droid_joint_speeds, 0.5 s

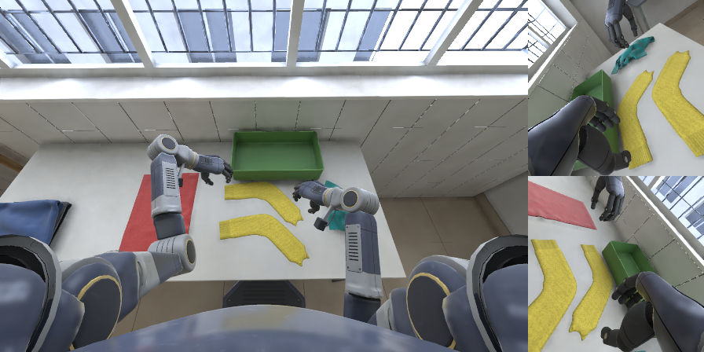R joints 11 -9 -3 110 30 -74 -51, 387 -143 974, 4 4 -100, 75 66 6, 47, tips 15 16 124, 21 77 125, 4 78 126, -13 78 122, -28 80 109. L joints 8 25 7 74 38 -98 -86, 481 172 976, 0 -6 -100, -21 98 -6, 47, tips 15 -16 124, 21 -78 125, 4 -78 125, -13 -78 122, -28 -80 109. Torso joints 774. Base. Head 0 58. Camera 102 0 1620, 53 0 -85, 0 -100 0

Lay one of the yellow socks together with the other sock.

[-0.01, 0.12, -0.01, -0.09, 0.05, -0.04, -0.05, 0.51, 0.000, 0.000, 0.000, 0.000, 0.000, 0.000, 0.000, 0.000, 0.000, 0.000, 0.000, 0.000, 0.000, 0.000, 0.000, 0.01, 0.34, -0.06, -0.50, 0.01, 0.01, -0.23, 0.51, 0.000, 0.000, 0.000, 0.000, 0.000, 0.000, 0.000, 0.000, 0.000, 0.000, 0.000, 0.000, 0.000, 0.000, 0.000, 0.000, 0.000, 0.000, 0.000, 0.00, 0.00]
